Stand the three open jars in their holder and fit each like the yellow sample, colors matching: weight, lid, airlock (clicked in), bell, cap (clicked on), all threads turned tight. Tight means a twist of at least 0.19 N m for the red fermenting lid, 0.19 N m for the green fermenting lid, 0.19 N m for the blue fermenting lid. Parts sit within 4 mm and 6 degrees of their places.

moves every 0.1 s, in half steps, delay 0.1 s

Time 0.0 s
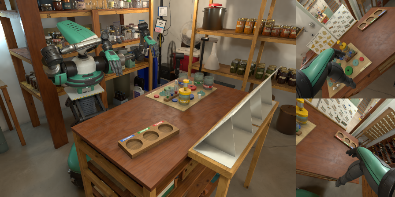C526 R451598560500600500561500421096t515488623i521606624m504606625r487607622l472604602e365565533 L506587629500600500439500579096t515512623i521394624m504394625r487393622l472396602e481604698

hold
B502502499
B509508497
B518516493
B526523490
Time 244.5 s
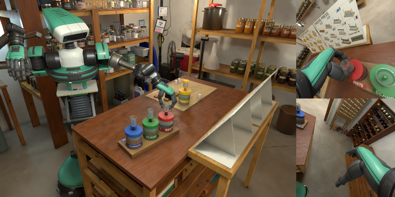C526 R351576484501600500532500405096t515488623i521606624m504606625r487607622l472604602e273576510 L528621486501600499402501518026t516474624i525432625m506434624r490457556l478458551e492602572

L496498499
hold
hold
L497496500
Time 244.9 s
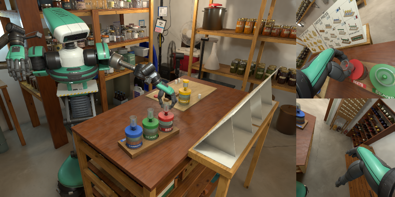C526 R352576484501600500532500405096t515488623i521606624m504606625r487607622l472604602e273576510 L527621486500600500402501518026t516474624i525432625m506434624r490457556l478458551e492602571

L497494500
hold
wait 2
L499490502
L500486500
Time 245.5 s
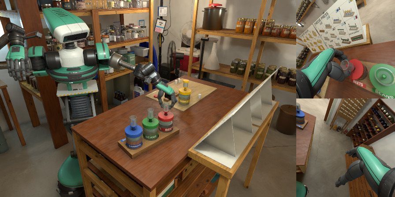C526 R352576484501600500532500405096t515488623i521606624m504606625r487607622l472604602e273576510 L527620486500600500402500518026t516474624i525432625m506434625r490457556l478458551e492602571

L500486500
hold
hold
L502492504
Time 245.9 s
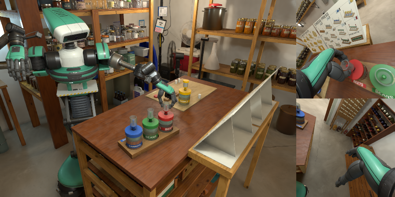C526 R352576484501600500532500405096t515488623i521606624m504606625r487607622l472604602e273576510 L527619486500600500402500518026t516474624i525432625m506434625r490457556l478458551e492602571

L505494504
L506494505
L506494505
L503496505
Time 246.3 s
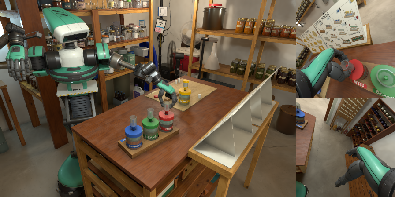C526 R352576484501600500532500405096t515488623i521606624m504606625r487607622l472604602e273576510 L528619486500600500402500519026t516474624i525432625m506434625r490457556l478458551e492602571

L500500503
hold
L497500500
L494500501
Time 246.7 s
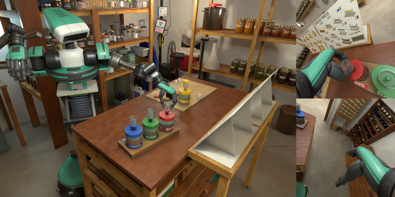C526 R352576484501600500532500405096t515488623i521606624m504606625r487607622l472604602e273576510 L529620487500600500402500519026t516474624i525432625m506434625r490457556l478458551e492602572

L493498499
R499500502
hold
hold
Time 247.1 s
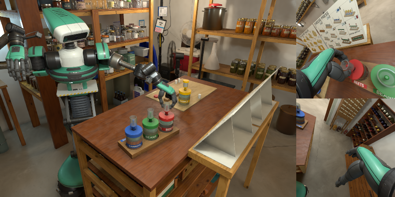C526 R352576484501600500532500405096t515488623i521606624m504606625r487607622l472604602e273576510 L528620487500600500402500518026t516474624i524432625m506434625r490457556l478458551e492602572

L500502500t503467487i497517495m499516493
Lt501488497i499506499m500506498
L500502500502500501500t500501500i500499500m500499500
Lt500501500i500499500
Lt500501500i500498500m500498500
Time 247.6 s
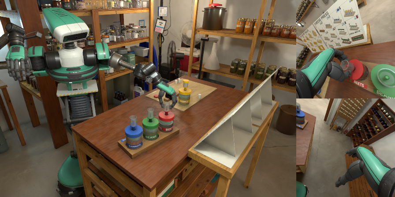C526 R351576484501600500532500405096t515488623i521606624m504606625r487607622l472604602e273576510 L528621487500600500402500518029t516476624i525431625m506433625r490457556l478458551e492602572

L498500499t500501500i500498500m500498500
Lt500506499i500494500m500494500r500501501l500501501
L500496500t500510500i500491500m500489500r500500503l500500503
L500480500t500507500i499494500m500492500r500501505l500501504
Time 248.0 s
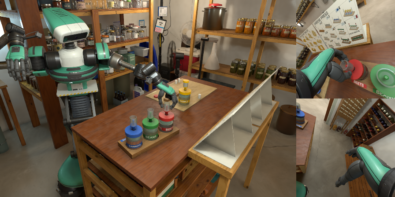C526 R352576484501600500532500405096t515488623i521606624m504606625r487607622l472604602e273576510 L528621486500600500402500519038t516480624i525426625m506428625r490457556l478458552e492602571

L502464501t500503500i499498500r500503505l501503504
L505450507t500499500r500502505l501502505
L514444514500498500500t500496500i500502500m500502500r500501505l501501505
L538456533500496500500t500495501i500504501m500504501r500500504
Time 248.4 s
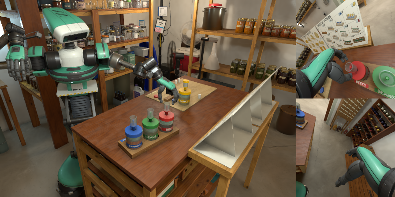C526 R352576484501600500532500405096t515488623i521606624m504606625r487607622l472604602e273576510 L529612487500600500402500518047t515484624i524422625m506422625r490460563l479461557e492600570

L561474552500494500500
L574492565500494500500t499496500i500505500m500504500
L576506572500494500500t500495499l500500499e520492558
L574512573500492497500t501483496i499509498m500509497r500500498l500500498e519492562
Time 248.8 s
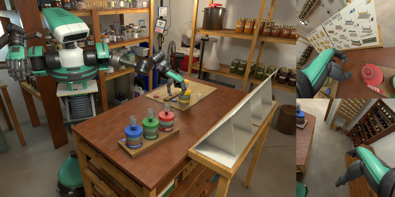C526 R352576484501600500532500405096t515488623i521606624m504606625r487607622l472604602e273576510 L540608497499600500401499515038t515480625i524426626m506426626r490460566l479461560e495597575

L572512574500492497500t500498500i500502500m500501500r499500500l500500499
L569512577500494500500t500490498i499506499m500506499r500500498l500500499
L568510578500494500500t499508502i501496501m500497502r500500501l500500501
L567512580500492500500m500498501
